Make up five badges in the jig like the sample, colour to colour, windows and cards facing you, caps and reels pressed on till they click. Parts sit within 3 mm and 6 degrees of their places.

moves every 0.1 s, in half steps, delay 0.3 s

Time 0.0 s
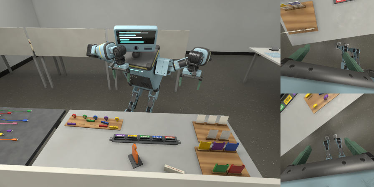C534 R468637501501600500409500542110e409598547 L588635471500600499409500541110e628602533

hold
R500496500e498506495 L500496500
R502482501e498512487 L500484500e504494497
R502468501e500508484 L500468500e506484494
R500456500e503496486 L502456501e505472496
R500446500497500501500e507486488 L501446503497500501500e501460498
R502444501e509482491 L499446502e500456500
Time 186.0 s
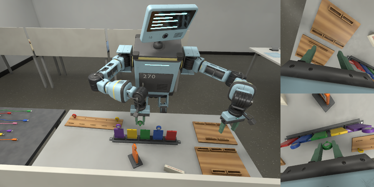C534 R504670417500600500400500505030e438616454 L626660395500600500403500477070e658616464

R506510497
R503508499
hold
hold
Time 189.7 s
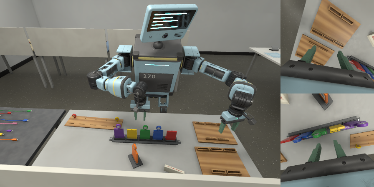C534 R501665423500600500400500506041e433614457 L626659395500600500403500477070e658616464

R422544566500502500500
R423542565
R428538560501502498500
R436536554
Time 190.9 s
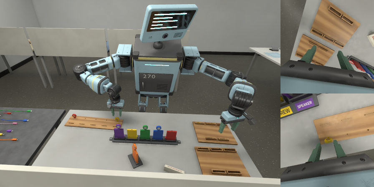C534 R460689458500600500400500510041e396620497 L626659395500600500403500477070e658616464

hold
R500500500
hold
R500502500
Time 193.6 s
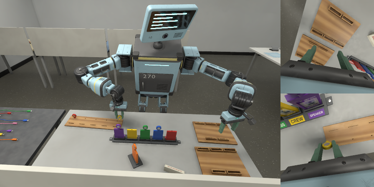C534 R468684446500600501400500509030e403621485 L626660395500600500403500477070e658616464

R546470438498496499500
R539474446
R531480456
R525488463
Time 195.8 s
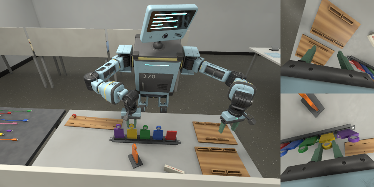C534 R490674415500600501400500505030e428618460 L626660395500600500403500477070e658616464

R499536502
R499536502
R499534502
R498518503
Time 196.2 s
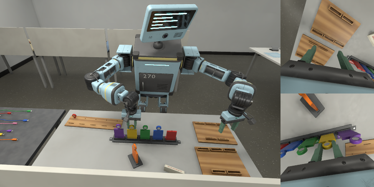C534 R490676415499600500400499505030e428619459 L626660395500600500403500477070e658616464

R498504503
R499500502
hold
hold
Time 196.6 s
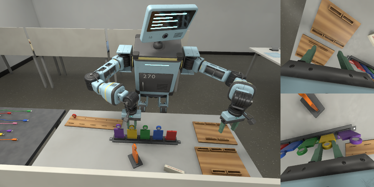C534 R490676415500600500400500505030e428619459 L626660395500600500403500477070e658617464

hold
hold
R499500502500500500511
hold
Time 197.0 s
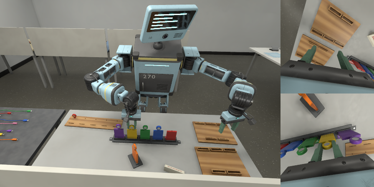C534 R490676415500600501400500505030e428619459 L626659395500600500403500477070e658616464

hold
hold
R500498500
R500480500
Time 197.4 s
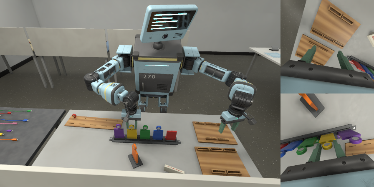C534 R490676416500600500400500505041e428619460 L626659395500600500403500477070e658616464

R500458500
R497440501
R488436505
R461454517e465472522
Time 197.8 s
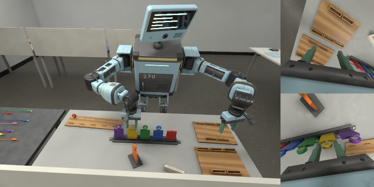C534 R490675415500600500400500505041e428618460 L626660395500600500403500477070e658616464

R430480532
R410504539500502500500
R402518544
R400524545
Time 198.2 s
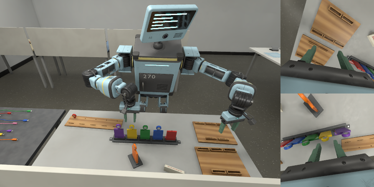C534 R486662417500600500400500505041e424612461 L626660395500600500403500477070e658616464

R401524543502502501500
R400526545e439498585
R400526545
R401524543
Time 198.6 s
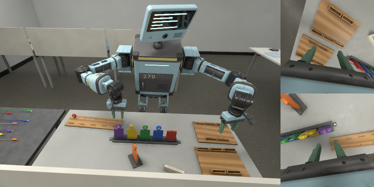C534 R466665426500600500400500506041e408613476 L626660395500600500403500477070e658616464

R401524543500502500500
R400526545
R400526545500502500500
R401524543
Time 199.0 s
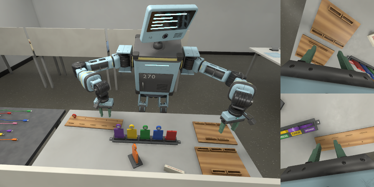C534 R444670436500600500400500507041e396613496 L626660395500600500403500477070e658616464

R401524543
R401524543500502500500
R400526545
R401524543
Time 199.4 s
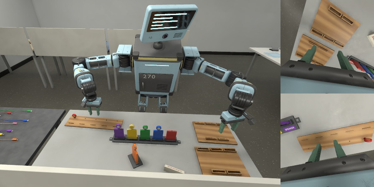C534 R422676446500600500400500508041e390612515 L626659395500600500403500477070e658616464

R403524542
R410524539
R415522538500502500500
R428520531
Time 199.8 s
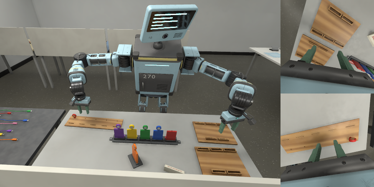C534 R400681456500600500400500509041e389609530 L626660395500600500403500477070e658616464

R442522527
R458522518
R475520511
R488516505
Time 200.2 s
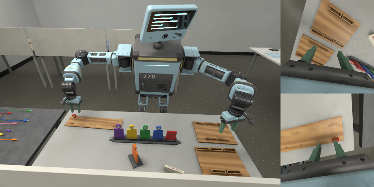C534 R382686464500600500400500510041e389607537 L626660395500600500403500477070e658616464

R496510500
R500504500
hold
hold
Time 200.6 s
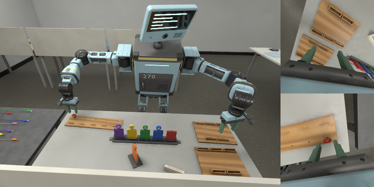C534 R376690467500600500400500510041e389607537 L626660395500600500403500477070e658616464

hold
R500514500
R502526501499502502500
R502534501
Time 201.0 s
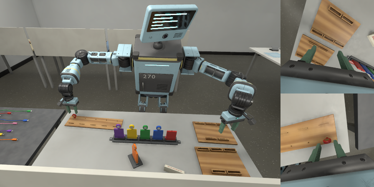C534 R376690467500600500400500510041e389607537 L626660395500600500403500477070e658616464

R502536501500500500500
R500528500
R500516500
R500506500
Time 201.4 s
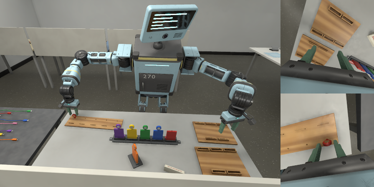C534 R376696468499600500401499511041e389608536 L626660395500600500403500477070e658616464

R500502500
hold
hold
R500500500500500500480
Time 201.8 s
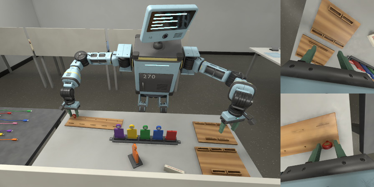C534 R376699468499600500401499510041e389609534 L626660395500600500403500477070e658616464

hold
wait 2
R500488500
R503470499
R519454495
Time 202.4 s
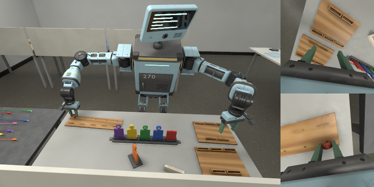C534 R376699468499600500401499510030e389609534 L626660395500600500403500477070e658616464

R547444485
R574450477
R593462472
R604474469
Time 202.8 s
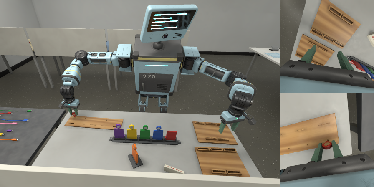C534 R378693467499600500401499510030e389607536 L626660395500600500403500477070e658616464

R607480468501498498500
R607484468
R607484468
R607482468500498500500
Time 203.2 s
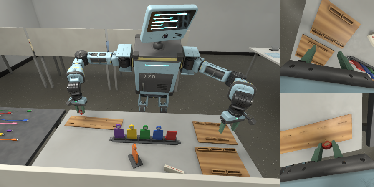C534 R397685461499600500401499510030e389608534 L626660395500600500403500477070e658616464

R607482468
R607482468e513522423
R607482468e519518417
R605482467e524514411
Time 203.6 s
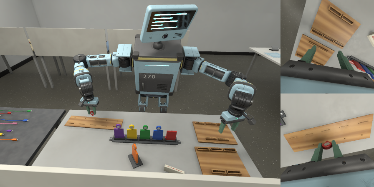C534 R420681454499600500400499509030e389612522 L626660395500600500403500477070e658616464

R607484468e535520405
R606482470500498500500e541520406
R606482470e550516406
R605482467e559514407
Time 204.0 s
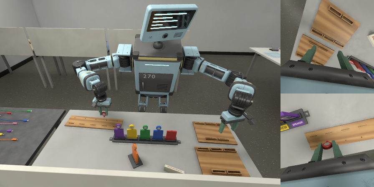C534 R443677447499600500400499509030e393616504 L626660395500600500403500477070e658616464

R605482467499498497500e566510411
R607484468e571506414
R607484468
R604480469
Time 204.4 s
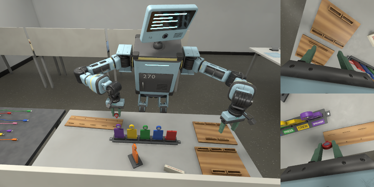C534 R466673439499600500400499508030e404620483 L626659395500600500403500477070e658616464

R604480469
R607482468500498500500
R607484468
R607482468e600486452
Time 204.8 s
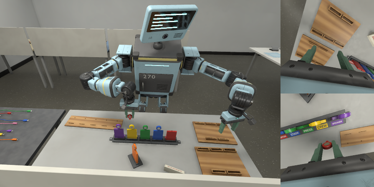C534 R489670432500600500400500507030e421621465 L626660395500600500403500477070e658616464

R604482469e600482460
R604484469498498499500e603482468
R604486469
R600488468
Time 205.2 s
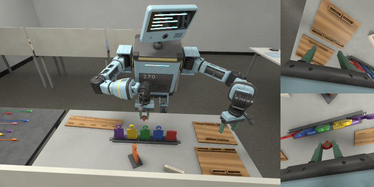C534 R512666425499600501400499506030e442620453 L626660395500600500403500477070e658616464

R593496472
R580504476
R566514480
R548524483
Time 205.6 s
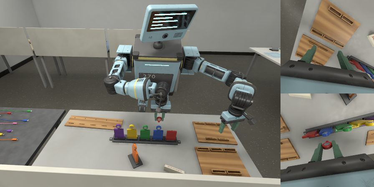C534 R535663418500600501400500506030e465617447 L626660395500600500403500477070e658616464

R534530489
R520528493
R511524497
R505520498
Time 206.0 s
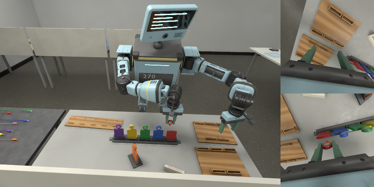C534 R549665413500600501400500506030e481617447 L626660395500600500403500477070e658616464

R503514499
R501508498
R500506500
hold
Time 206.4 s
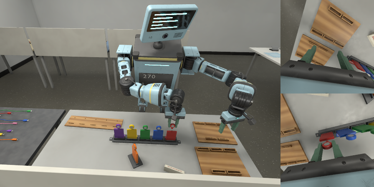C534 R552671412500600500400500506030e485620448 L626660395500600500403500477070e658616464

hold
R498500499
hold
hold
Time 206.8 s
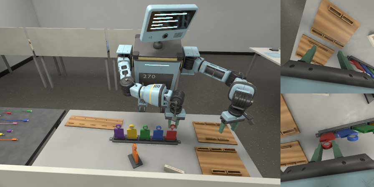C534 R553672412500600500400500506030e485620448 L626660395500600500403500477070e658616464

R500506500
R500510500
R500514500
R500516500
R502524501e500504500
R502528501
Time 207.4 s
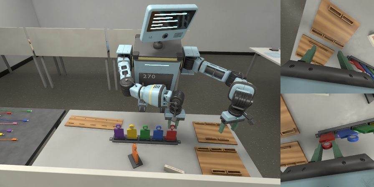C534 R552673412500600500400500506030e485621448 L626660395500600500403500477070e658616464

R499528502
R499534502
R498534499
R498530499
